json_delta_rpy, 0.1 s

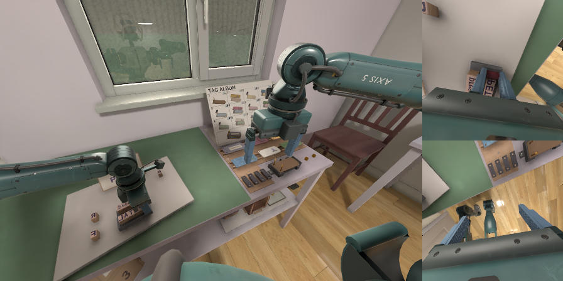R 344 -232 252, 0 0 -100, 0 -100 0, 110. L 409 134 44, 1 0 -100, -93 -35 -1, 27. Base. Camera 111 -21 497, 79 -19 -59, -23 -97 0

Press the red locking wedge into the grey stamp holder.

{"left": {"grip": 0.00}}
